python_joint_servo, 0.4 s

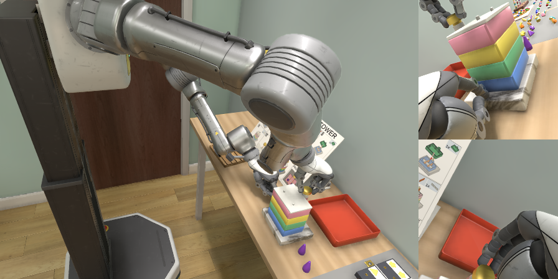R joints 67 74 -116 109 10 -41 118, 589 -395 966, 0 1 -100, 97 -23 -1, 21, tips 16 32 134, 26 69 135, 7 69 134, -11 47 60. L joints 46 -4 -90 51 12 -15 60, 536 -273 815, -1 -27 -96, -59 78 -21, 0, tips 27 -85 102, 31 -120 130, 5 -44 71, -11 -41 63. Torso joints 911. Base. Camera 81 -842 1550, 30 76 -58, 94 -33 6
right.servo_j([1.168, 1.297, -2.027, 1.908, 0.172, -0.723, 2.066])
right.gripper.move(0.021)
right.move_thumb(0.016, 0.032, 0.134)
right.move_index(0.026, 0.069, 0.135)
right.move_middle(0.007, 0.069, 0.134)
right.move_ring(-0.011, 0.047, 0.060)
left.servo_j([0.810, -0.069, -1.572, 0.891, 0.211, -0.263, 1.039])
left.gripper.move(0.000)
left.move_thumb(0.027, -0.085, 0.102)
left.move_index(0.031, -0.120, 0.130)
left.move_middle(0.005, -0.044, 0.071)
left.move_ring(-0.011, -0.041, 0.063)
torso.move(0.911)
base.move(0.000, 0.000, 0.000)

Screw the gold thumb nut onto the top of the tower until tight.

right.servo_j([1.192, 1.127, -1.904, 1.937, 0.696, -1.324, 2.525])
right.gripper.move(0.005)
right.move_thumb(0.018, 0.052, 0.127)
right.move_index(0.025, 0.061, 0.133)
right.move_middle(0.006, 0.062, 0.131)
right.move_ring(-0.011, 0.046, 0.060)
left.servo_j([0.827, -0.074, -1.601, 0.888, 0.247, -0.278, 1.040])
left.move_thumb(0.027, -0.086, 0.103)
left.move_index(0.030, -0.111, 0.133)
left.move_middle(0.006, -0.043, 0.070)
torso.move(0.910)
